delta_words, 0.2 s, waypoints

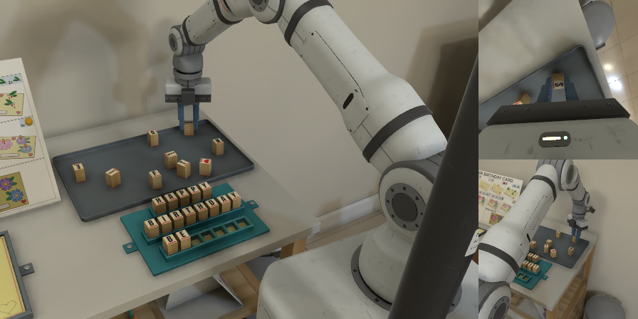R -99 634 1077, 0 100 -1, 100 0 9, 23. Base. Camera 670, 3 57 82, 100 -5 0

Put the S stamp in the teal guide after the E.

R right 1 up 12 close 9 B500500500
